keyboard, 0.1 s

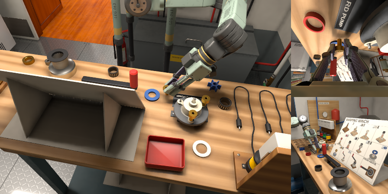R 98 537 495, -59 80 -6, 11 0 -99, 22. Base. Camera 587, 1 77 64, 100 -2 0

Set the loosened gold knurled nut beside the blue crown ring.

> d2 f3 w2 q3 j3 x22
